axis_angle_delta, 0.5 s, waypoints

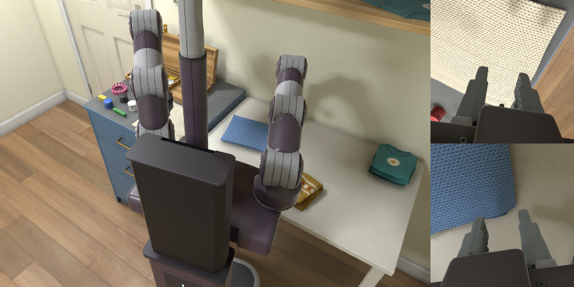R 592 -107 849, 17 -1 -99, 98 -4 17, 38. L 374 347 906, 25 13 -96, -96 14 -24, 34. Base. Camera -556 -230 1751, 69 26 -68, 35 -94 0

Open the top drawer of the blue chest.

right position: 0.0 0.1 0.1
left position: -8.3 15.2 -8.9; rotation: 0.44 -0.90 -0.02 18.6
base: 0.0 0.0 0.0
